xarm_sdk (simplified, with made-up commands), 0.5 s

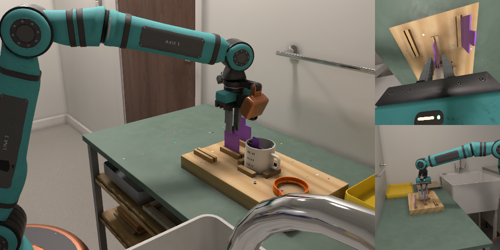R 605 465 137, 0 0 -100, 43 90 0, 22. Base. Camera 983 -551 574, -43 82 -37, 89 46 -1
arm.set_servo_cartesian([604.7, 465.2, 136.6, -179.8, -0.1, 154.8])
arm.set_gripper_position(171)
base.move(0.0, 0.0, 0.0)

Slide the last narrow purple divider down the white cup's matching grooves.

arm.set_servo_cartesian([604.2, 465.4, 136.9, -180.2, -0.1, 154.8])
arm.set_gripper_position(1)
base.move(0.2, 0.0, 0.0)
